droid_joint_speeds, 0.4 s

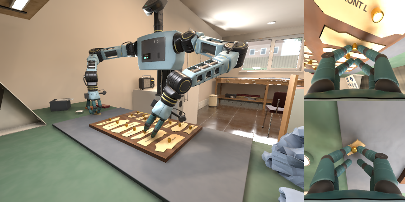R joints 81 52 -115 104 75 -61 -33, 422 -234 38, 0 -1 -100, 1 100 -1, 12, tips 18 -15 131, 19 13 131, -19 14 131, -19 -15 131. L joints 38 66 -63 97 -90 51 40, 465 260 55, 17 -44 -88, 93 36 1, 11, tips 19 14 131, 19 -13 131, -19 -8 129, -19 7 129. Torso joints 766. Base. Camera 866 580 281, -77 -60 -20, -62 79 0

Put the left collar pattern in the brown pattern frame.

[0.01, 0.01, 0.00, 0.01, 0.01, -0.01, 0.00, 1.00, 0.000, 0.015, -0.004, 0.000, -0.024, -0.009, 0.000, -0.021, -0.007, 0.000, 0.021, -0.008, 0.06, 0.13, 0.07, 0.12, 0.08, 0.11, 0.03, 0.81, 0.000, 0.007, 0.000, 0.000, -0.012, 0.001, 0.000, -0.022, 0.003, 0.000, 0.022, 0.003, 0.000, 0.000, 0.000, 0.000]
